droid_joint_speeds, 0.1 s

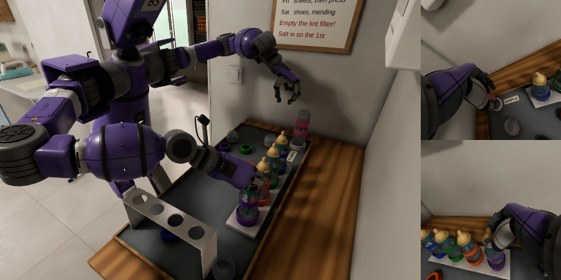R joints 105 54 -93 105 65 -33 84, 567 -91 1078, 6 68 -73, 100 -9 0, 22, tips 15 29 124, 24 63 124, 6 68 126, -10 42 56. L joints 126 68 -97 107 70 -73 52, 527 313 1144, 1 -1 -100, -98 -17 -1, 24, tips 15 -28 124, 24 -66 125, 6 -66 126, -10 -40 66. Torso joints 487. Base. Camera 733 -527 1477, -47 71 -53, 84 54 -2

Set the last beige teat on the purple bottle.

[-0.35, 0.11, 0.22, 0.21, -1.09, 0.20, 0.54, 0.93, 0.000, 0.000, 0.000, 0.000, 0.000, 0.000, 0.000, 0.000, 0.000, 0.000, 0.000, 0.000, 0.00, 0.00, 0.00, 0.00, 0.00, 0.00, 0.00, 0.75, 0.000, 0.000, 0.000, 0.000, 0.000, 0.000, 0.000, 0.000, 0.000, 0.000, 0.000, 0.000, 0.000, 0.000, 0.000, 0.00]
